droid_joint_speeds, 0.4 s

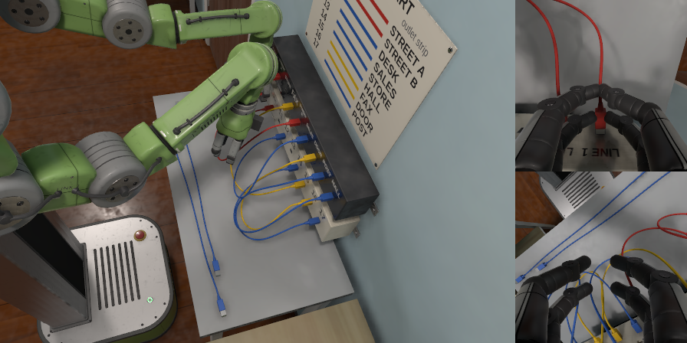R joints -23 -8 52 66 110 164 75, 431 -32 201, -16 1 -99, 56 82 -8, 21, tips 18 -19 146, 18 18 147, -18 19 146, -18 -19 146. L joints 0 9 46 34 35 -109 -55, 572 197 117, -1 0 -100, 1 100 0, 0, tips 19 2 146, 18 -7 146, -18 -12 145, -18 11 146. Torso joints 804. Base. Camera 280 -530 925, 23 49 -84, 95 -29 10

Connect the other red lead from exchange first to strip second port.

[0.00, 0.01, -0.01, -0.01, 0.00, 0.00, 0.00, 0.83, 0.000, 0.000, 0.000, 0.000, 0.000, 0.000, 0.000, 0.000, 0.000, 0.000, 0.000, 0.000, 0.00, 0.14, -0.10, -0.08, -0.02, 0.05, -0.02, 1.00, 0.000, 0.000, 0.000, 0.000, 0.000, 0.000, 0.000, 0.000, 0.000, 0.000, 0.000, 0.000, 0.000, 0.000, 0.000, 0.000]
